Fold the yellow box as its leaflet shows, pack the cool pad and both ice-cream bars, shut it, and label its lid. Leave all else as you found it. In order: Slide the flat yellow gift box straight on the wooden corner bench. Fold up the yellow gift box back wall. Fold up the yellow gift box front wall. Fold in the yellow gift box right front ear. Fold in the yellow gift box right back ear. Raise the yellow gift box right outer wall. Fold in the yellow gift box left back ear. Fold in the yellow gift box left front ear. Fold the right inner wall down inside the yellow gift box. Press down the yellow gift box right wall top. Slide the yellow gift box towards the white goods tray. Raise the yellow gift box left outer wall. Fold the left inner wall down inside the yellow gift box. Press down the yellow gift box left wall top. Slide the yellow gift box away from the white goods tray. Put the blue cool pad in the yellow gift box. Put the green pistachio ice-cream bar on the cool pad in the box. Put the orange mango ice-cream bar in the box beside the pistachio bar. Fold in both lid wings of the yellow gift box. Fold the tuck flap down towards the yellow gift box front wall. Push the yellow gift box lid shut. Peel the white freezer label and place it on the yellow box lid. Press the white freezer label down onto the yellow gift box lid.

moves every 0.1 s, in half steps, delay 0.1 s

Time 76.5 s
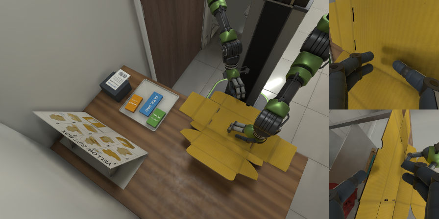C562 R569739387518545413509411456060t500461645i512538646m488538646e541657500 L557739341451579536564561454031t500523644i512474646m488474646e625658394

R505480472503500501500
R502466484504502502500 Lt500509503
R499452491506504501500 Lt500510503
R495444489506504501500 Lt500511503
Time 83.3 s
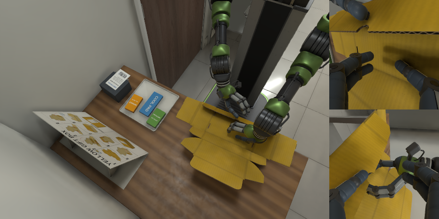C562 R563724359547532418530406480057t500463646i512538646m488538646e549661482 L556738341450579535564561453035t500527646i512474646m488474646e625658393

R499504498500500500500t500496500
Rt500496500
R498504501t500496500
Rt500495500
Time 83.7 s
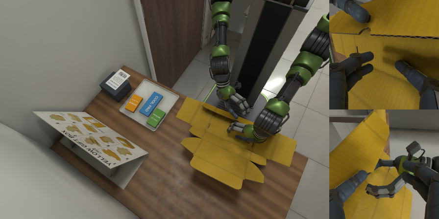C562 R562724359547532418529406481059t500462645i512538646m488538646e549661482 L556738341450579535564561453035t500527646i512474646m488474646e625658393

hold
R499502506
R495494518507502503500t500495501
R492488534512502504500t500495501
R486484551516504506500
R479486558518504505500
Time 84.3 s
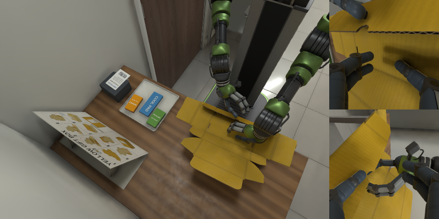C562 R562723362546535419530408477062t500459646i512538646m488538646e549660486 L557738341450579535564561453035t500527646i512474646m488474646e625658393

R468494560521506505500 Lt500520501
R457504558522506504500
R450512558522508504500t500499499
R447518558523508506500t500500499 Lt500519502
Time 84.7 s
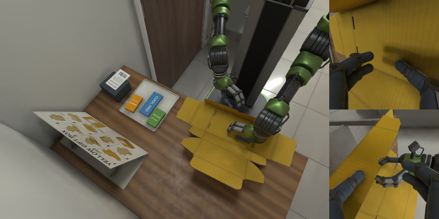C562 R556722372543546422532412466064t500457646i512538646m488538646e551659492 L556738341450579535564561453035t500527645i512474646m488474646e625658393

R447518558523508506500t500501499
R449518556522508504500t500502500
R454516550519508504500t500502500 Lt500519503
R460514541517508503500t500502500
